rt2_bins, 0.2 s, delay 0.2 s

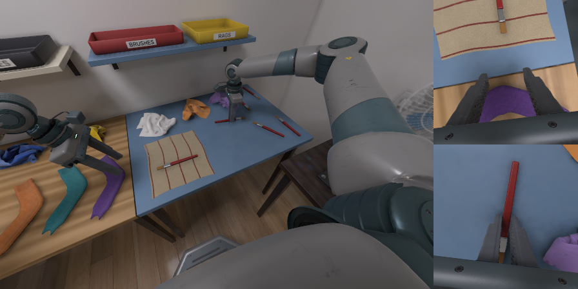R 679 -348 15, -1 -1 -100, 99 -16 0, 14. L 519 183 100, 0 -34 -94, -100 0 0, 59. Base. Head -23 49. Camera 127 -30 530, 60 -25 -76, -38 -92 0

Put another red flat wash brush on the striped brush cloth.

0 128 129 137 128 128 128 237 128 128 128 128 128 128 138 128 128 128 128 128
